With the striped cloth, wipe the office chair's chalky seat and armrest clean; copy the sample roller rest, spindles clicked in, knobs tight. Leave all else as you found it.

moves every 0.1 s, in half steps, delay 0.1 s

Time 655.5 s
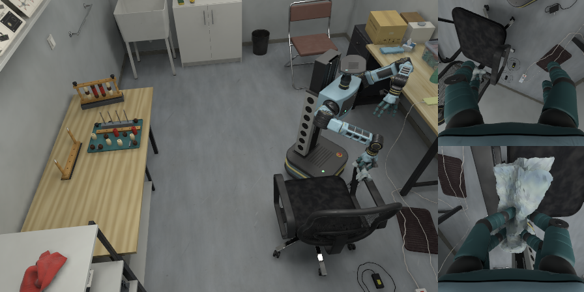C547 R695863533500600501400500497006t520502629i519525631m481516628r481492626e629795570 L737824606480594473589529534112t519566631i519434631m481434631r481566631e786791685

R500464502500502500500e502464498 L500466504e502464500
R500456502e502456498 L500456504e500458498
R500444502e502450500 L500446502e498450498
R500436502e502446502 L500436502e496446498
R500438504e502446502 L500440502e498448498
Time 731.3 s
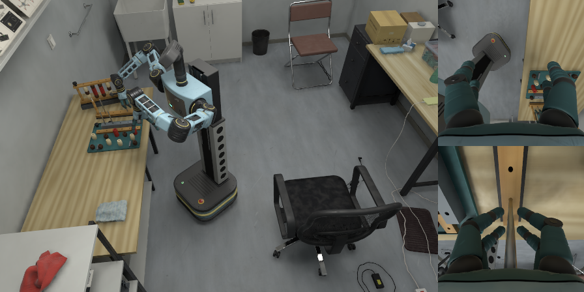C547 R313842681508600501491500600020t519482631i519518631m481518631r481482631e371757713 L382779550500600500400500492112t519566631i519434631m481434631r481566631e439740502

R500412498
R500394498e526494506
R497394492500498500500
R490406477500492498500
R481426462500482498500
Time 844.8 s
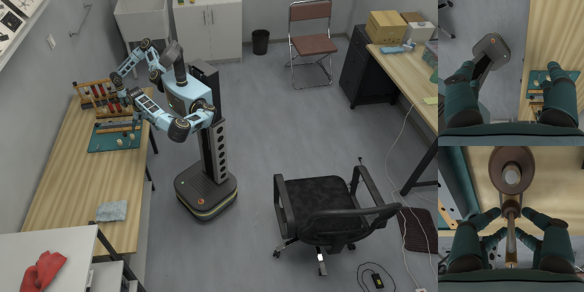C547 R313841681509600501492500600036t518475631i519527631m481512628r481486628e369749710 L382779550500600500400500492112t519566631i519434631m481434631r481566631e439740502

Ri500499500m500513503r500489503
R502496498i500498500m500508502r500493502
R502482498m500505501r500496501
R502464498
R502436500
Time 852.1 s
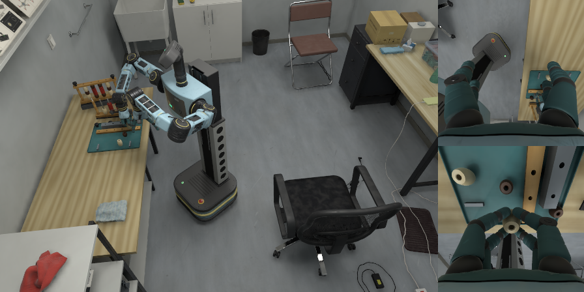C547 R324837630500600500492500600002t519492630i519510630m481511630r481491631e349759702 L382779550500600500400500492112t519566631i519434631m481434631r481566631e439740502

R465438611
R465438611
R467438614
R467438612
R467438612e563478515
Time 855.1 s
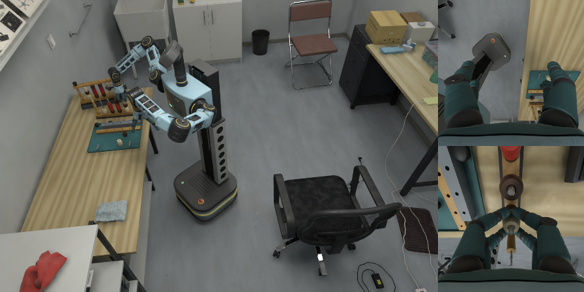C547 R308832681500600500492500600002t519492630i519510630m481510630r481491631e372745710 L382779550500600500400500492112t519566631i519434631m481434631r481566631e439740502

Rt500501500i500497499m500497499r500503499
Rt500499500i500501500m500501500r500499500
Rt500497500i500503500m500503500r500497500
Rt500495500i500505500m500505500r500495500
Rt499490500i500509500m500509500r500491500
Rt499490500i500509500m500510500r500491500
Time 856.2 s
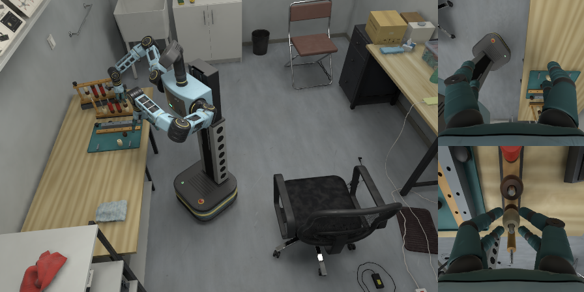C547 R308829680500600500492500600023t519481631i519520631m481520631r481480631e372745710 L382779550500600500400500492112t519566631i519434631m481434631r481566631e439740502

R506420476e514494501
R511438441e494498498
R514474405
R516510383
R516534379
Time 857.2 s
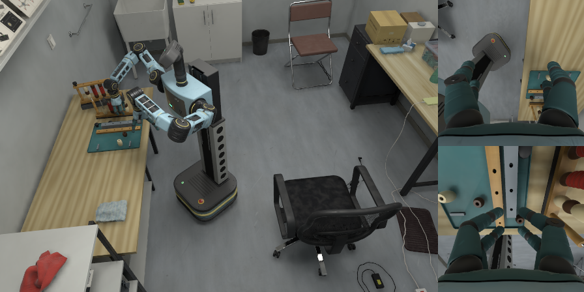C547 R312832641500600501492499600023t519481631i519520631m481520631r481480631e351756703 L382779550500600500400500492112t519566631i519434631m481434631r481566631e439740502

R517560389
R516550407
R512538429
R510522457
hold
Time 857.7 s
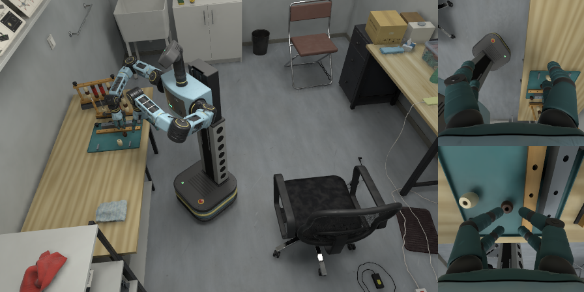C547 R315843622500600500492500600023t519481631i519520631m481520631r481480631e339772693 L382779550500600500400500492112t519566631i519434631m481434631r481566631e439740502

hold
hold
hold
R502524500
R502548500
R502564500
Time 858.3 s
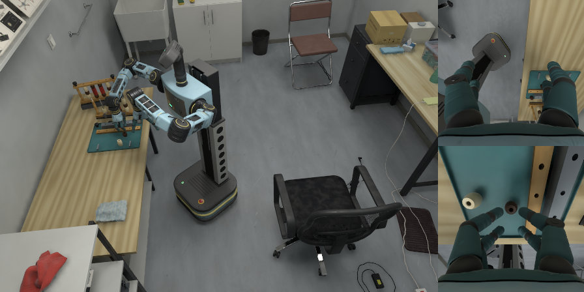C547 R315845621500600500492500600023t519481631i519520631m481520631r481480631e338774692 L382779550500600500400500492112t519566631i519434631m481434631r481566631e439740502

R502564500
R504552500
R504536502
R504518500
R502508500
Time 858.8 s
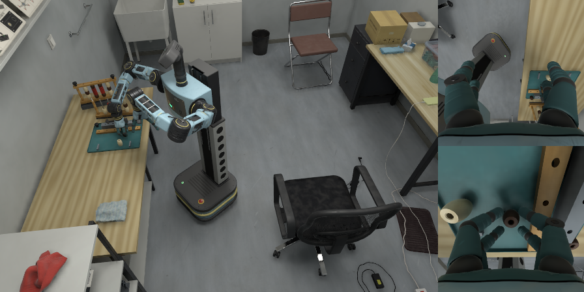C547 R315857621500600500492500600023t519481631i519520631m481520631r481480631e337777690 L382779550500600500400500492112t519566631i519434631m481434631r481566631e439740502

hold
hold
hold
Rt500504500i500496500m500496500r500505500
hold
Ri500496500r500505500
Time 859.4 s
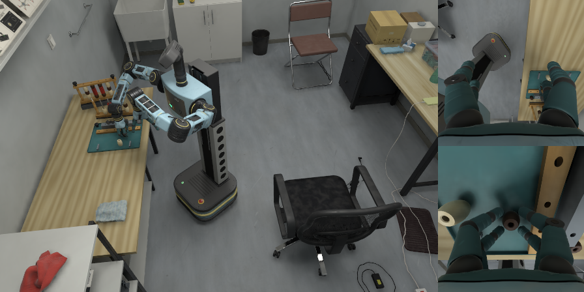C547 R315858621500600500492500600019t519483631i519518631m481518631r481482631e337778690 L382779550500600500400500492112t519566631i519434631m481434631r481566631e439740502

Rt500504500i500496500m500496500r500505500
Ri500496500r500505500
Rt500504500i500496500m500496500r500505500
Rt500504500i500496500m500496500r500505500
Rt500504500i500495500r500506499
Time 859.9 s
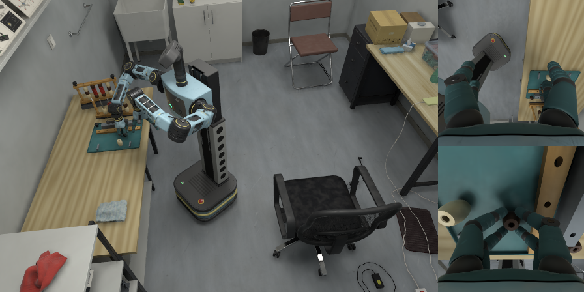C547 R315858621500600500492500600009t519488631i519513631m481514631r481488631e337778690 L382779550500600500400500492112t519566631i519434631m481434631r481566631e439740502

Rt500499500i500499500m500499500r500502499
Rt500502498i500494497m500495498r500506497
Rt500506497i500489495m500490496r500510495
Rt500508497i500487494m500488495r500513494
R502496500r500511495
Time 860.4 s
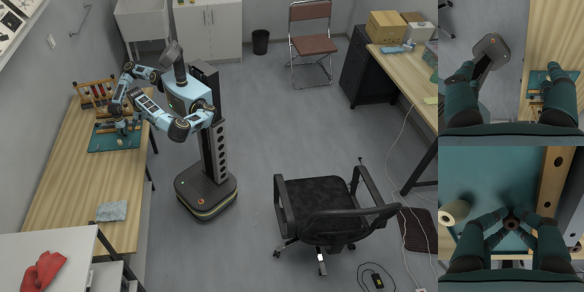C547 R315858621500600500492500600005t519489630i519511631m481511630r481491630e337778690 L382779550500600500400500492112t519566631i519434631m481434631r481566631e439740502

R502482500m500491496
R500464502r500509496
R489442517
R473428536m500493497
R455428557
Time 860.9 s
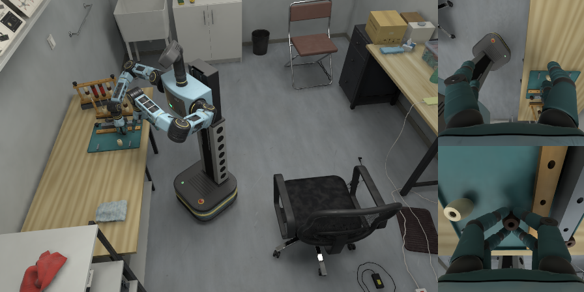C547 R313851623500600500492500600005t519490630i519511630m481509629r481492630e339773693 L382779550500600500400500492112t519566631i519434631m481434631r481566631e439740502

R444436570
R435442577
R433444581
R433444581
R433444581
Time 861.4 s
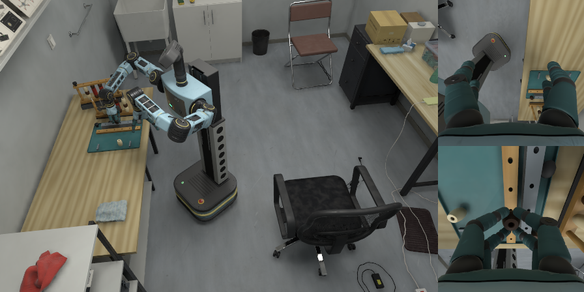C547 R300838639500600500492500600004t519490630i519511630m481509630r481493630e345762699 L382779550500600500400500492112t519566631i519434631m481434631r481566631e439740502

R433444581e513492511
R433444581e506498504
R435446581
R435446581
R435446581
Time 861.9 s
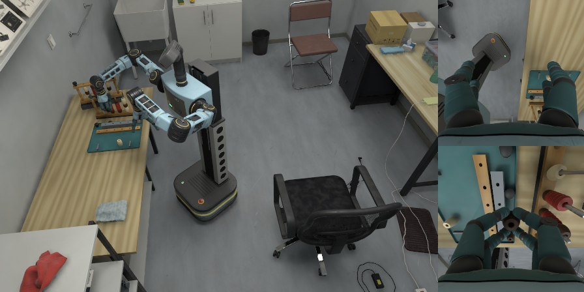C547 R285826657500600499492501600004t519491630i519510630m481509630r481493630e347760700 L382779550500600500400500492112t519566631i519434631m481434631r481566631e439740502

R435444581
R433444581
R437452577
R455482559i501488495m501493497r501508497
R475512534
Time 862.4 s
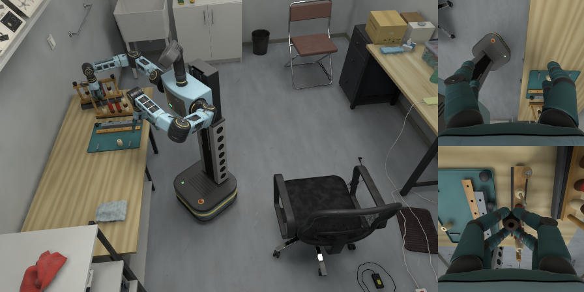C547 R270814674500600499492501600004t519491630i519510630m481510630r481493630e343764697 L382779550500600500400500492112t519566631i519434631m481434631r481566631e439740501

R491520513
R498512504
hold
hold
hold
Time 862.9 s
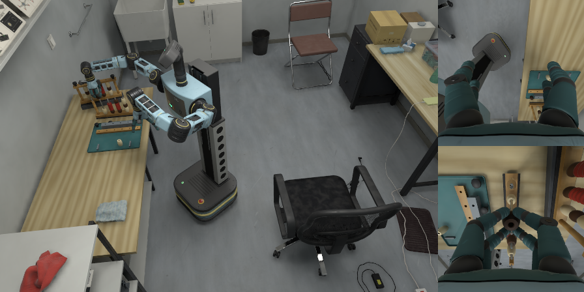C547 R267817677500600500492500600004t519491630i519510630m481510630r481492630e342765696 L382779550500600500400500492112t519566631i519434631m481434631r481566631e439740501

R504502500
R504508500
R504512500
R504516500
R504522500
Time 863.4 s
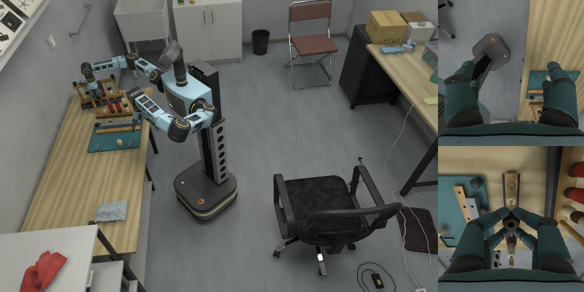C547 R267819678500600500492500600004t519491630i519510630m481510630r481492630e342765696 L382779550500600500400500492112t519566631i519434631m481434631r481566631e439740501

R504534500
R504552500
R502568500
R502576500
R502578500
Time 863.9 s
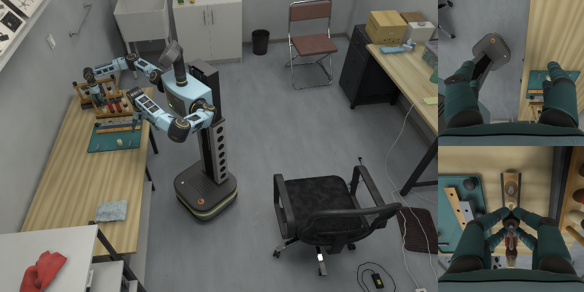C547 R267832678500600500492500600004t519491630i519510630m481510630r481492630e341767696 L382779550500600500400500492112t519566631i519434631m481434631r481566631e439740502

R502564500t499506497i501488495m501492497r501509496
R502548500i501488495m501492497r501509496
R502526500i501488495m501492497r501509496
Ri501488495m501492497r501509496
Ri501488495m501492497r501509496
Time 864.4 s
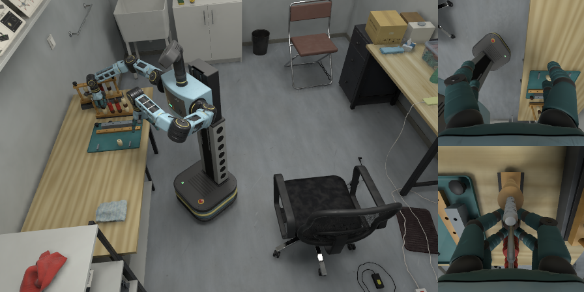C547 R267842678500600500492500600004t519490630i519510630m481510630r481492630e340769695 L382779550500600500400500492112t519566631i519434631m481434631r481566631e439740502

Ri501488495m501492497r501509496
Ri501488495m501492497r501509496
Rt499505498i501491496m501494497r501507497
Rt500502499i500497499m500498499r500502499
Rt500499500i500501500m500501500r500499500
Rt500497500i500503500m500503500r500497500
Rt500495500i500505500m500505500r500495500
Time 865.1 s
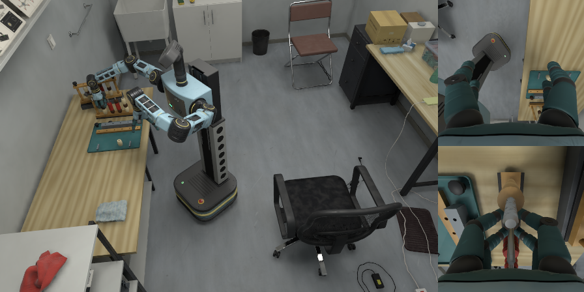C547 R267842678500600500492500600008t519489630i519513631m481512630r481490631e340769695 L382779550500600500400500492112t519566631i519434631m481434631r481566631e439740502

Rt499491501i500507500m500508501r500490500
Ri500507500m500508501r500490500
Rt499496501i500504500m500505501r500494500
R504496498m500502500r500498500
R504482498
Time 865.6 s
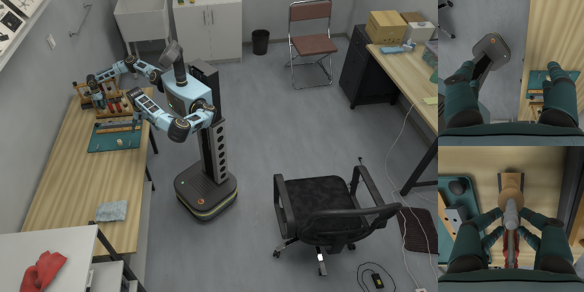C547 R267842678500600500492500600023t518481631i519520631m481520631r481480631e340769695 L382779550500600500400500492112t519566631i519434631m481434631r481566631e439740501

R504462500
R502432500
R504408498
R511394487
R518394473
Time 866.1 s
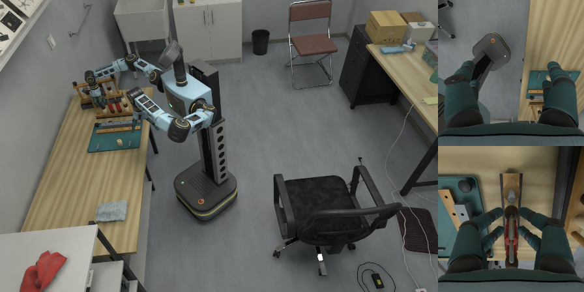C547 R267829677499600500492500600023t518481631i519520631m481520631r481480631e342765697 L382779550500600500400500492112t519566631i519434631m481434631r481566631e439740501

R534412447
R549436422
R558462404
R563484397
R563508395
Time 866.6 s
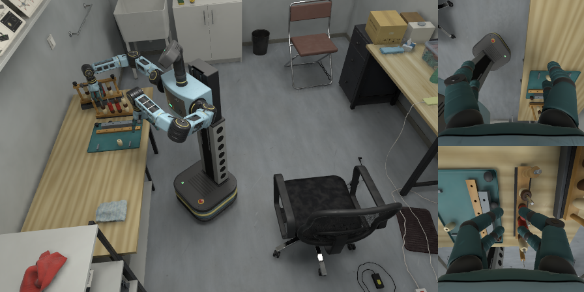C547 R276814663499600501492499600023t518481631i519520631m481520631r481480631e344762698 L382779550500600500400500492112t519566631i519434631m481434631r481566631e439740502

R563526397
R560540399
R560548399
R560550401
R560550401
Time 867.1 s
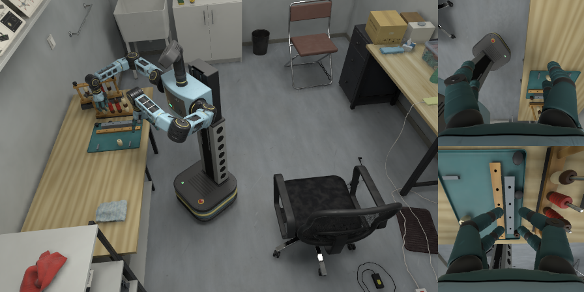C547 R290822638499600501492499600023t518481631i519520631m481520631r481480631e341766695 L382779550500600500400500492112t519566631i519434631m481434631r481566631e439740502

R560550403
R560552403
R558552402e466548449
R558550402e468550445
R558548402
